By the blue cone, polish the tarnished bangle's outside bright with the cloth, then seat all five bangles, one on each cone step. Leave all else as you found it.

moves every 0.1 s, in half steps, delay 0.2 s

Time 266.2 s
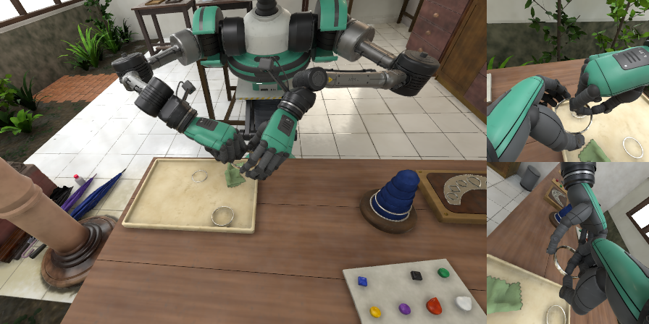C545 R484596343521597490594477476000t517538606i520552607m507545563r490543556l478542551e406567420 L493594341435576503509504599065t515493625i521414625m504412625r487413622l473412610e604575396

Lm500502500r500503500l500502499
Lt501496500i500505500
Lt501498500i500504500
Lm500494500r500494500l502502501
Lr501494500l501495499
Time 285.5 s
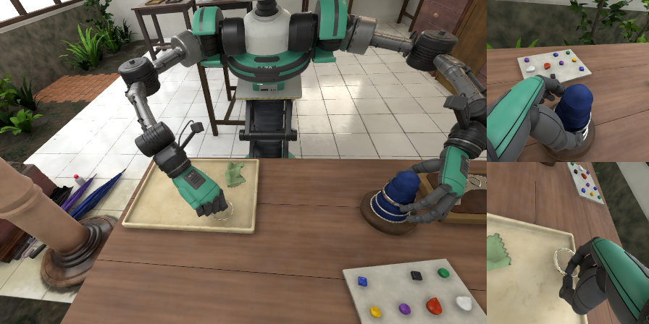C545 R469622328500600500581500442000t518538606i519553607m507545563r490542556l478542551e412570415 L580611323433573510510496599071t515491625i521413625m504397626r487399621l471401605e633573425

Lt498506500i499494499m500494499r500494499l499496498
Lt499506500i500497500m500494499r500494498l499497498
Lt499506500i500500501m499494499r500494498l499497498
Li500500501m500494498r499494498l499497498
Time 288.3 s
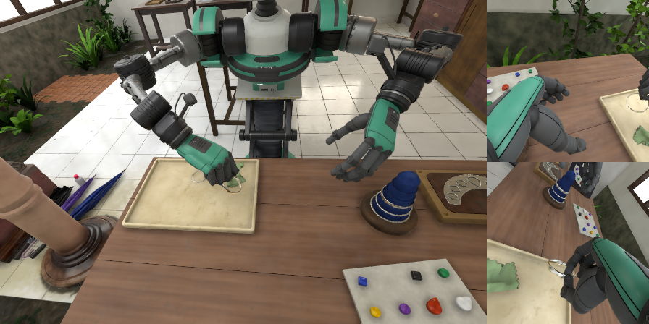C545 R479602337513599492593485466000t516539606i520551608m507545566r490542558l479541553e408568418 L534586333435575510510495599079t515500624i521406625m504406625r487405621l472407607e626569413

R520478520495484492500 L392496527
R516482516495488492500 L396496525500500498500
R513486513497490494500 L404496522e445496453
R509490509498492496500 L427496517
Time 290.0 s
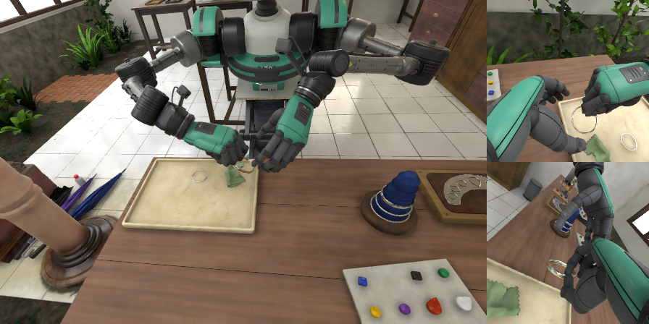C545 R485596342531595495593469480000t516539606i520551608m507545566r490542558l479541553e408572418 L501586341433574510510494599079t515500624i521406625m504406625r487405621l472407607e610570398

R500502498512498477500 L504510496503500512500
R500502498510500477500 L504508496503500510500
R500500498510500479500 L504508496501500508500
R500500500509500485500 L502504498501500506500
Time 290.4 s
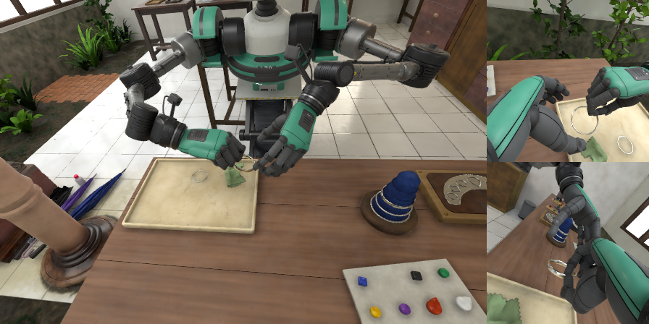C545 R485596341548587503586453478000t516539606i520551608m507545566r490542558l479541553e410577418 L501588339427567512510494599079t515500624i521406625m504406625r487405621l472407607e612573400

R500500500505498491500 L500502500500500504500
R500500500502500496500
hold
hold
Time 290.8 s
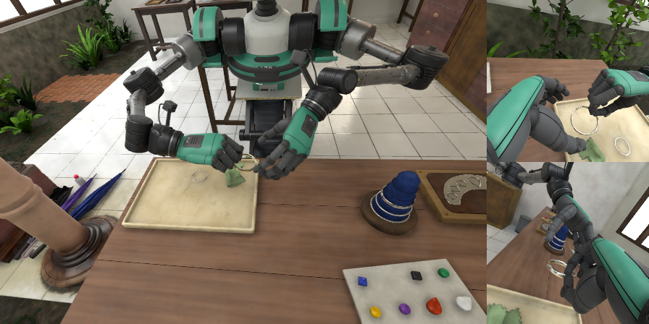C545 R485596341555583507582448476000t516539606i520551608m507545566r490542558l479541553e411579418 L501589339425565512510494599079t515500624i521406625m504406625r487405621l472407607e612574401

hold
L492508503500500502500
L480518504498500502500
L469528507498500502500
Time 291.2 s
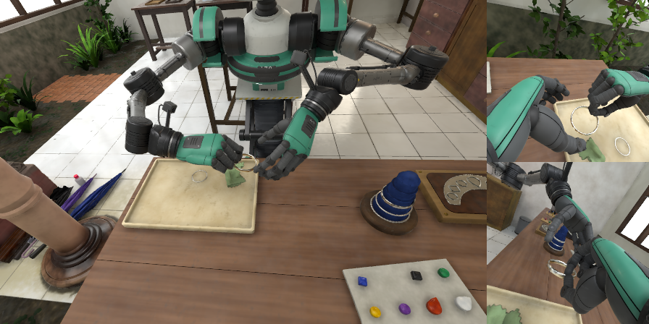C545 R486596341555583507582448476000t516539606i520551608m507545566r490542558l479541553e411579418 L501589339424565511510494599079t515500624i521406625m504406625r487405621l472407607e612574400

Rt503503499i500496498r500500501l500500501 L465532508
L469528507498500502500
L480518504e489504493
Re498494500 L490508503
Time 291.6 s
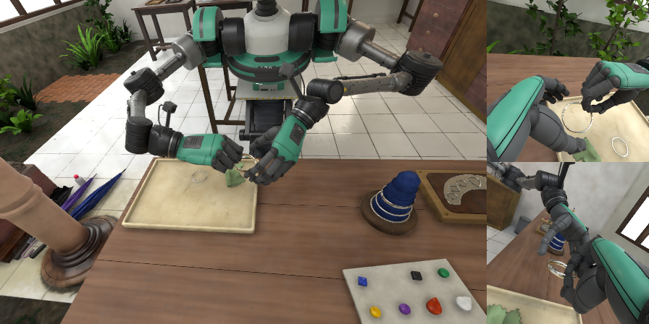C545 R485596341555583507582448476000t517539606i519552608m507545566r490542559l479541553e411579418 L494595340424564511510495599079t515500624i521406625m504406625r487405621l472407607e608578399

Rt501505498i501495497r500500499l500500499
Rt501505497i501495496m500500499r500501498
hold
Rm500500498r500501498l500501499 Lt500497500i500504500m500503500r500503500l500508502
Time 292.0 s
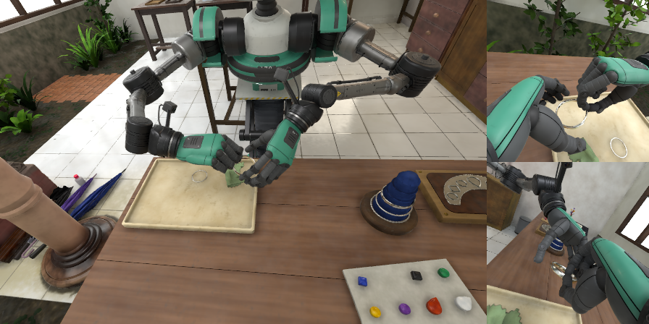C545 R486596341555583507582448476000t518539607i519552608m507545566r490542558l478541553e410578418 L493597341423564511510496599079t515500624i521406625m504406625r487405621l472407607e608578398

Lt500492500i500510500m500509500r500509500l500509502
Lt500495500i500502500m500503500r500507500l500505501
Lt500494500i500503500m500501500r500506500
Lt500499500i500503500m500502500r500502500l500501500
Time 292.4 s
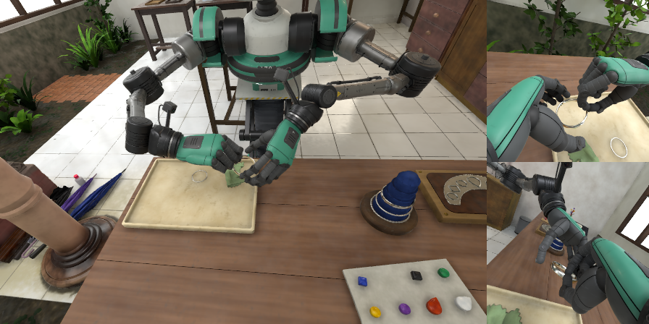C545 R486596341555583507582448476000t518539606i519552608m507545564r490543557l478542552e410578418 L493597341423564511510495599067t515495624i521413625m504412625r487413621l472415609e608578398

Lt500496500i500506500m500505500r500504500
Lt500496500i500505500
Lt500499500i500501500m501500500
Lt500496500i500502500m501500500r500504500l500503500
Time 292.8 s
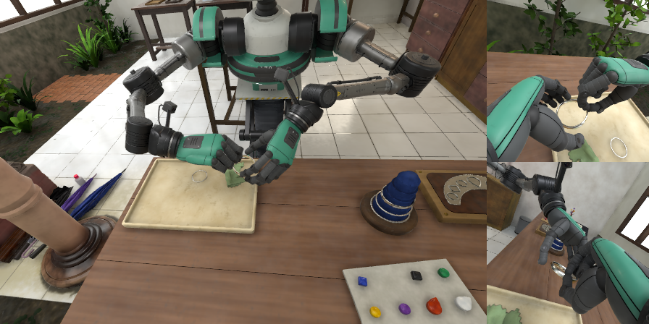C545 R486596341555583507582448476000t518539606i519552608m507545564r490543557l478542552e410578418 L493597341423564511510496599060t515491624i521417625m503415625r488417621l472415609e608578398

Lt501492500i500504500m500502500r500503500
Lt501488499i500508500m500505500r500499500l500499500
Lr500503500l500502500
Lt499505500i500497500r500498500l500498500
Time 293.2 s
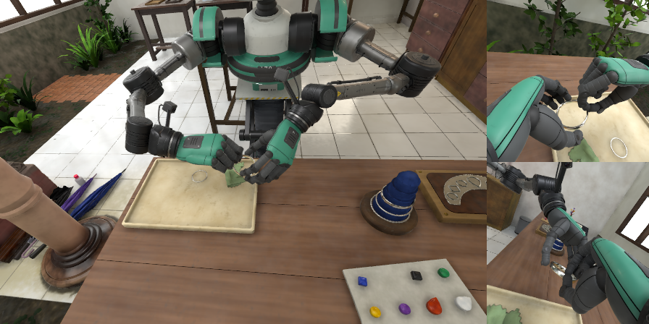C545 R486596341555583507582448476000t518539606i519552608m507545564r490543557l478542552e410578418 L493597341423564510510496599051t516484624i521421625m504415625r488419621l472418609e608578398

Lt499506500
Lt499506500i500496500
Lt500502500i500499500m500503499
hold
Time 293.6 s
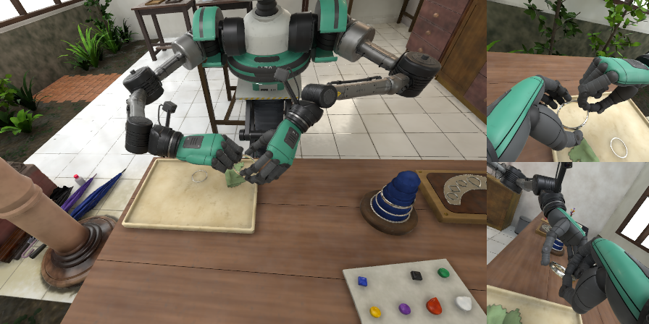C545 R486596341555583507582448476000t518539606i519552608m507545564r490543557l478542552e410578418 L493597341423564510510496599056t515489624i521418625m504417625r488418621l472416609e608578398

Lt500497500i500503500m500501500r500502500l500502500
Lt500495500i500502500m500501500r500505500l500505500
Lt501491500i500504500m500502500r500505500
Lt501488499i500505500m500504500
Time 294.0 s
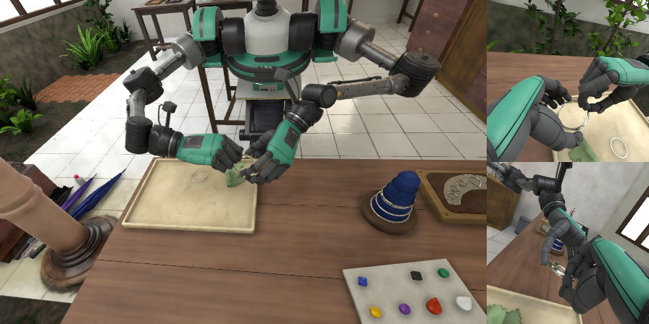C545 R486596341555583507582448476000t518539606i519552608m507545564r490543557l478542552e410578418 L493597341423564510510495599054t515487624i521419625m504417625r488420621l472418609e608578398

Lt500492499i500504500
Lm501506499r500503500l500503500
Lt500496500
Lt500498500i500502500m501505500
